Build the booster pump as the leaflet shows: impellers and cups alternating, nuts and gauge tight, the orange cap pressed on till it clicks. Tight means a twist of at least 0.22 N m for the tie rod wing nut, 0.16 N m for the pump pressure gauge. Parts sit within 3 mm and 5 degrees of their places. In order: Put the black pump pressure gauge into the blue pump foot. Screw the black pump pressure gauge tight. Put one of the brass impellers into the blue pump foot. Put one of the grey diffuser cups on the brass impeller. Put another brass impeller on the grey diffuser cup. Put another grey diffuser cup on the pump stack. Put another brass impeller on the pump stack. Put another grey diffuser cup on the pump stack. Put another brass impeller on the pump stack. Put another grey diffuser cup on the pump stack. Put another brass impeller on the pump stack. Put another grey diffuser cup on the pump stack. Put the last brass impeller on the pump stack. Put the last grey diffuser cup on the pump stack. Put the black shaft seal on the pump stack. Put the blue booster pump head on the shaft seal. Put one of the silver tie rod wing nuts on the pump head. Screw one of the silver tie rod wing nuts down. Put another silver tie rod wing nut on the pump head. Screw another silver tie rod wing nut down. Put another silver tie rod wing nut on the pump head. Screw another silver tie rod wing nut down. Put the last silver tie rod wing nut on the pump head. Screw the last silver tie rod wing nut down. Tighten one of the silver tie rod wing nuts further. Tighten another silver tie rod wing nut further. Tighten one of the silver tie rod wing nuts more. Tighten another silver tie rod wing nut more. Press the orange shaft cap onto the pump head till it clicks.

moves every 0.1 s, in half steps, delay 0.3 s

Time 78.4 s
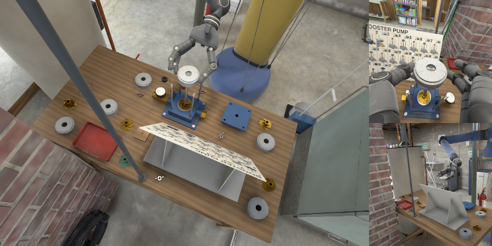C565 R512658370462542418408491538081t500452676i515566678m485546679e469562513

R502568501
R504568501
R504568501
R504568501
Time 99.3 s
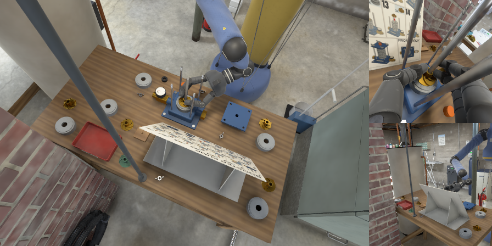C565 R513697368415542469452462579014t500483675i515523678m485516679e512628491

Rt500499500i500502500m500501500
R502494501t500498499i500503500m500502499
R502484501t500497499i500505500m500504499
R502472501t500497500i500503500m500504500
R504444501t500497501i500499500m500507500
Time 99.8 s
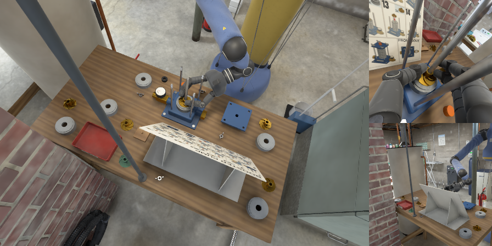C565 R513697368415543469452462579018t500481676i515524678m485518679e512628491

R504416501t500497501e487506517
R502396501t500497501e489508517
R502388501t500497501m500501500e498510512
R504388500e502508505
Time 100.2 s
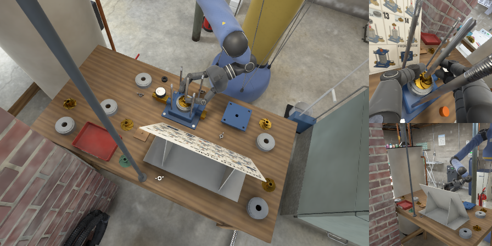C565 R513688368415543469452462579025t500477676i515527678m485523679e511629493

R504394500e506506502
R504420500e506500496
R504450500e502494494
R504474500
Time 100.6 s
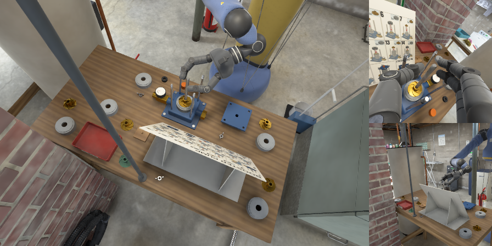C565 R513665368416544469452463579029t500474677i515525678m485526679e510633497

hold
hold
hold
R504490501t500492500i500508500m500508499
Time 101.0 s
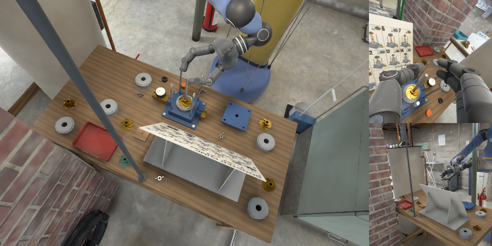C565 R513656368415543469452462579029t500474677i515525678m485526679e511634497

R501482503t500483500i500516500m500516499
R495476507500498500500t500477500i500523500m500523500
R486474514t500474500i500526500m500526500
R471472525496498499500t500474500i500527500m500527500
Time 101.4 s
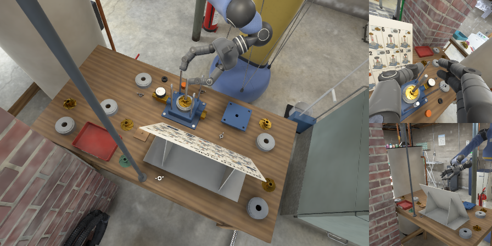C565 R513655368415543469452462579037t500469677i515529678m485529678e511634497

R458474538495496496500
R441482548495494496500
R433492554494494498500
R428496556493492497500m500501500
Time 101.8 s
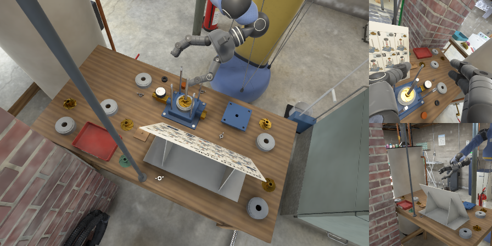C565 R507649372416543467450464579100t500438677i515561679m485561679e508635501

R429502557493492495500
R435510554493494495500
R442524546494492498500
R454538536495492496500
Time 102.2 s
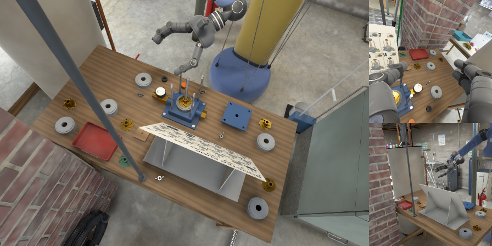C565 R492649384420544460445470578111t500433677i515566678m485567678e494633516

R461548530496494494500e422388537
R471556525496494494500e436386529
R476560523495494496500e447392521
R479564522495492496500e462406516
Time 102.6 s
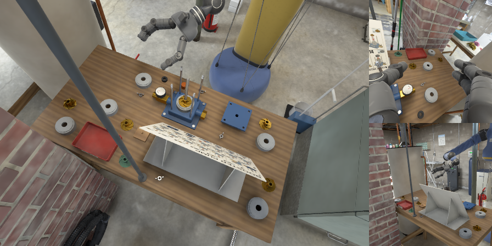C565 R480656393423543453440475576111t500432677i515567678m485567678e476617530

R475572521496492494500e471422508
R473578522494492493500e481432499
R474582524493490495500e489432485
R474584524493490495500
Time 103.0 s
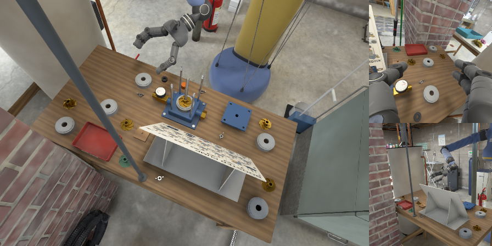C565 R473671398426543449437479575111t500432677i515567678m485567678e465594534

R472582524493490495500
R472578524493492495500
R477566521494494498500
R482554519496494499500
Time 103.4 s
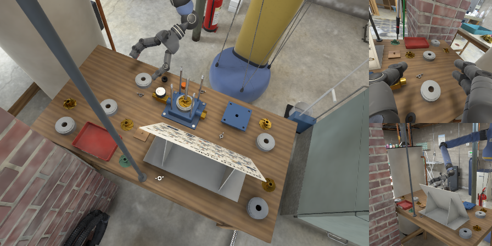C565 R466690403430542442432486572111t500432677i515567678m485567678e463580531

R489534511496496499500
R495520507
R503508503
R501500503
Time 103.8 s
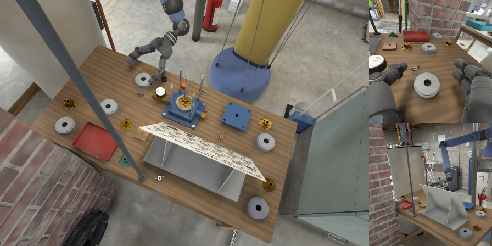C565 R461704407434541437428490569111t500432677i515567678m485567678e465576523

hold
hold
R504504501
R504514500
R504526500
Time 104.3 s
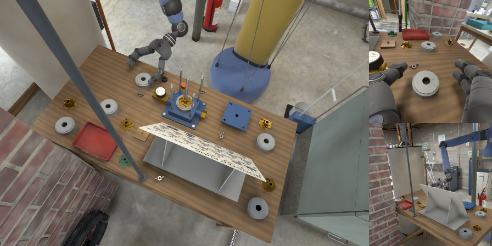C565 R460706408434541437428490569111t500432677i515567678m485567678e466577522

R506538500
R507546503e515540489
R506542500498498499500e514540490
R504528500e511530493
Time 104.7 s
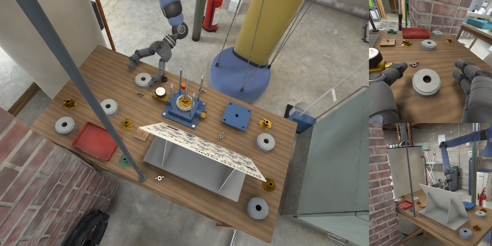C565 R461709408434541437428490569111t500432677i515567678m485567678e467579520

R504516501e507520498
R504506501e504512501
Re503508499
hold
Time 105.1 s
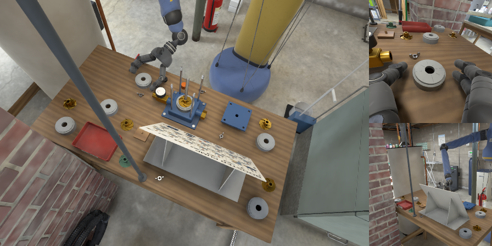C565 R461719408435540436427491568111t500432677i515567678m485567678e470586518

hold
Rt500512500m500490500
Rt500519500m500478501
Rt500517500m500479500
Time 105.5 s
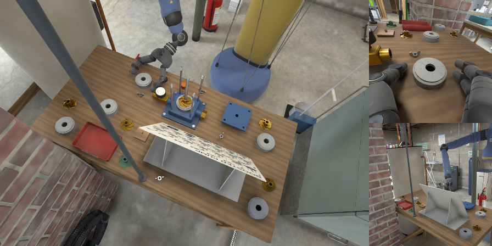C565 R461720408435540436427491568111t500432677i515567678m485567678e470587517

Rm500482500
Rm500480498
Rt500507498m500479497
Rt500512497m500479497
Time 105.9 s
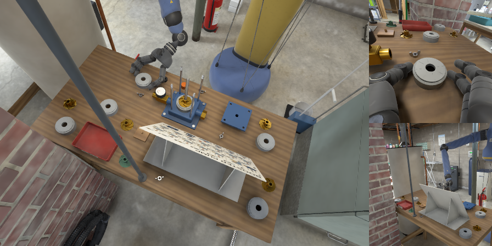C565 R461720408435540436427491568087t500449677i515567678m485550679e470587517

Rt500517496m500479496
Rt500520496
Rt500522496m500479496
Rt500524497m500479496
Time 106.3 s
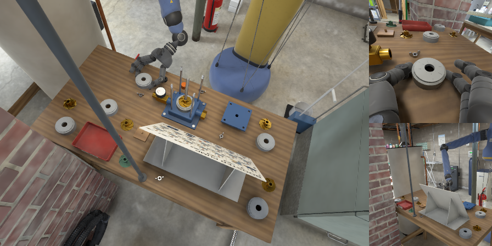C565 R461720408435540436427491568084t500448676i515567678m485544679e470587517

Rt500523499m500479497
R502496501
R502490501
R503478499
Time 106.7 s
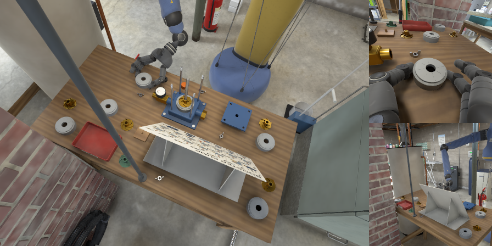C565 R462720408435540436427491568082t500452675i515567678m485546679e470587517

R506458496
R511438493501498498500
R519416490501494498500
R525398484500492500500
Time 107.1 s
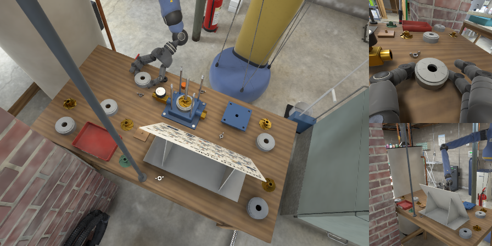C565 R462717407435540436427491568080t500455677i515567678m485549679e469584518

R533388476500490500500
R536386473503490499500
R538382472503488499500
R538382474500488500500e481448538
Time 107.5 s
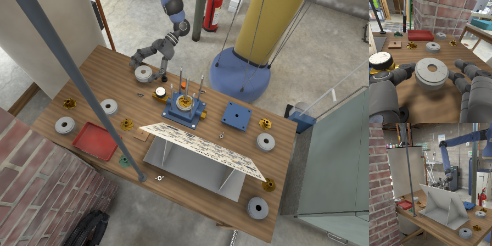C565 R465701405438541434425492565080t500455677i515567678m485549679e465574521

R538382472500488500500
R541388471500486500500
R548402463500486500500
R559420458500488500500
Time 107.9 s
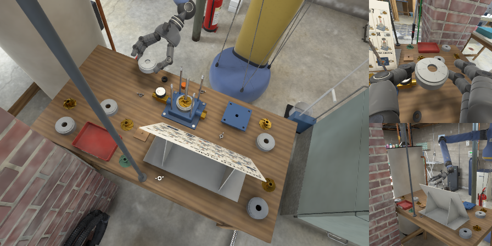C565 R474674399444542428419491558080t500455677i515567678m485549679e460557530

R568446449500488500500
R579468442498488499500
R586488436497488501500
R589500433497488501500
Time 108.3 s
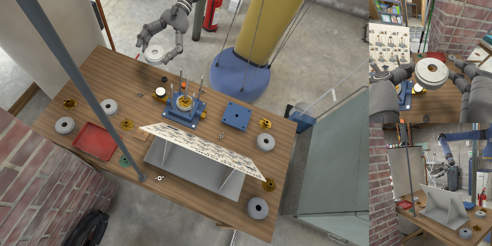C565 R483656391451542424414491551080t500455677i515567678m485549679e460551531

R579506444497490501500
R563504458499492502500
R542500473500494500500
R525498484
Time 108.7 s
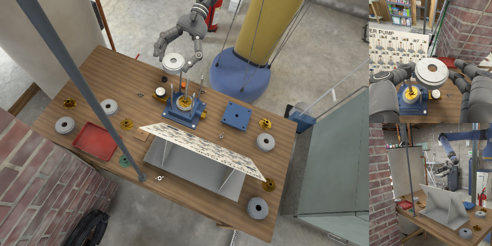C565 R501653377458541419410492543080t500455677i515567678m485549679e466551517

R514498492
hold
hold
hold
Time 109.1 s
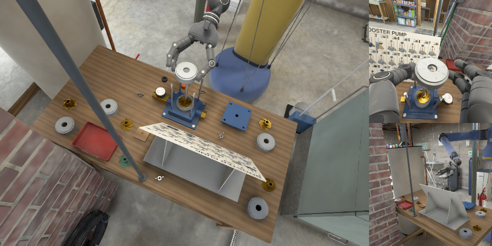C565 R511654370461541418408491539080t500455677i515567678m485549679e470553509

R504500501500498500500
R506504500500496500500
R507514498500496500500
R507526498502496501500
R506542500501496503500
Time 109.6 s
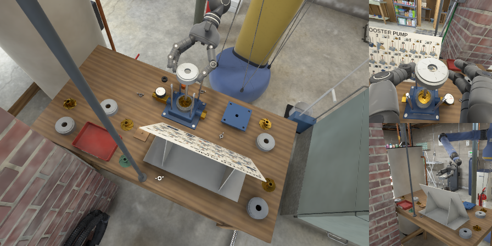C565 R511655370462541417408492538080t500455677i515567678m485549679e470553509

R506554500501496503500
R504564500500498500500
R504570501
R504572501
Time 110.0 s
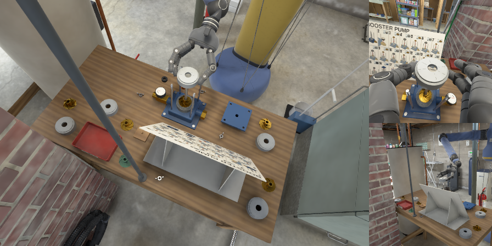C565 R512661369464542416407491536080t500455677i515567678m485549679e472554506

R504570501
R504570501
R501568503
R504562501
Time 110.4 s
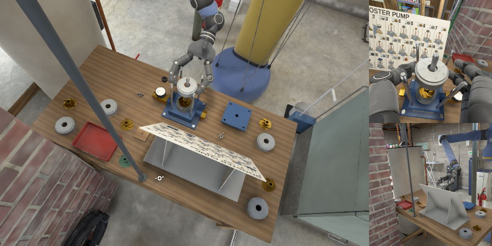C565 R512676369465542416407491535080t500455677i515567678m485549679e476561500

R504550501
R504536501
R504520501
hold
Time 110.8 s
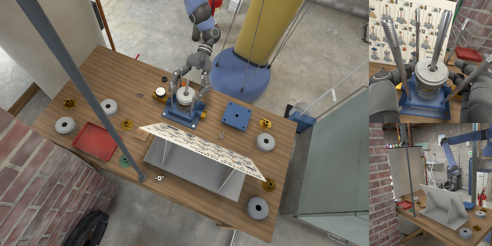C565 R512692369465541416407491535080t500455677i515567678m485549679e481570495

R501500503
hold
hold
hold
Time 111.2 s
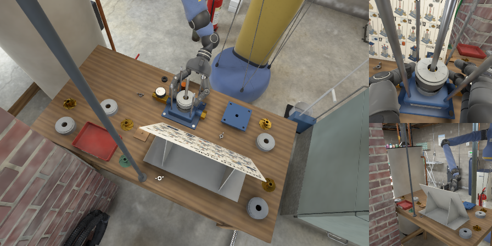C565 R513698369465541416407491535080t500455677i515567678m485549679e483573493

R504502501502500501500
R504506501
R504506501
R504506500
R503506499
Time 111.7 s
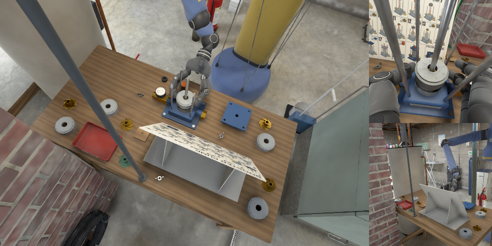C565 R513698369465542416407490535080t500455677i515567678m485549679e483573493

R502506501
R502506501
R504506501
hold
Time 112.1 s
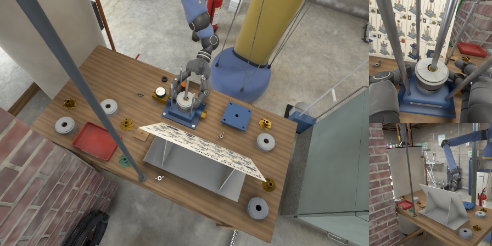C565 R513700369465542416407490535080t500455677i515567678m485549679e483575493

R502496501
hold
hold
hold
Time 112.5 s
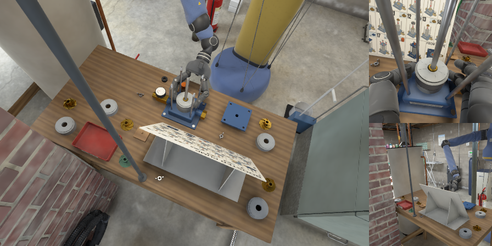C565 R513701369465542416407490535080t500455677i515567678m485550679e484576492

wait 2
R504498501t500497500m500480498
Rt500499500m500493500
Ri500501500m500501500
Rt500501500i500503500m500504500
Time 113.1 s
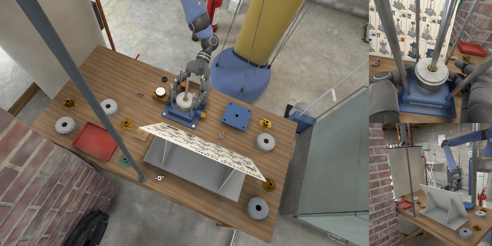C565 R512701369465542416407490535080t500455677i515567678m485550679e484576493

Rt500499500i500504500m500505500
Rt500498500i500505500m500505500
Rt500487499i500506500m500507499
Rt500489499
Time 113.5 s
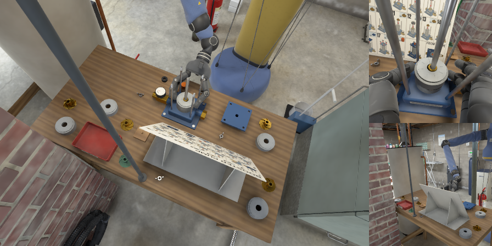C565 R513701369465542416407490535085t500452677i515568678m485551680e484576493

Ri500501500
Ri500497500m500501499
Ri500495499
Ri500493499
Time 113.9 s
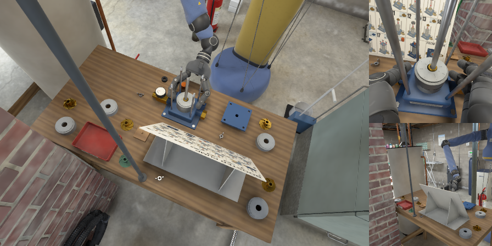C565 R513701369465542416407490535102t500441677i515574679m485558679e484576493

Ri500493500
Ri500494500
Ri500494500
Ri500494500
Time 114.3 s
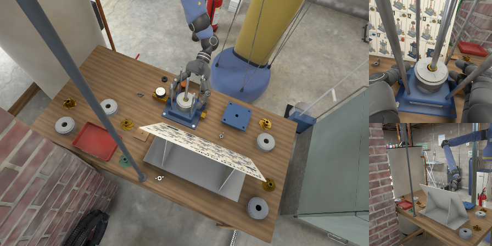C565 R513701369465542416407490535100t500440676i515567678m485558678e484576493

hold
R504488501i500497500
R504476501
R503456499i500498500
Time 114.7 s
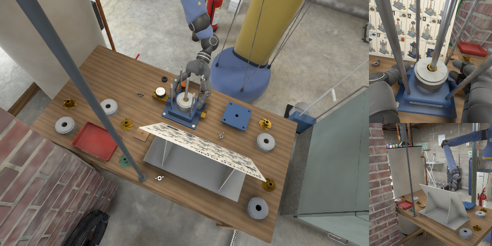C565 R513701369465542416407490535097t500440676i515561678m485558678e484576493

R503438499
R502416501
R502400501
R503392499
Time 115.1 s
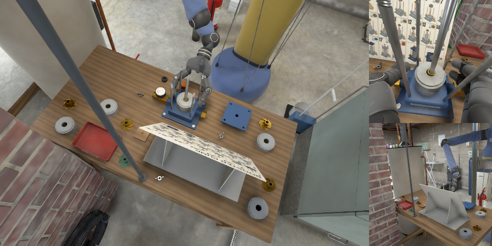C565 R513695369465542416407490535096t500440676i515559678m485558678e482572494

R504394500
R502404501
R502420501i500501500
R503442499
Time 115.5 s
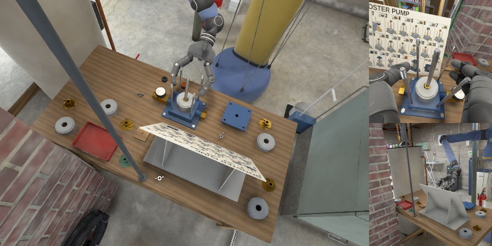C565 R513671370465542416407490535096t500440676i515558678m485558678e475557502

R504462500
R502480501
hold
hold
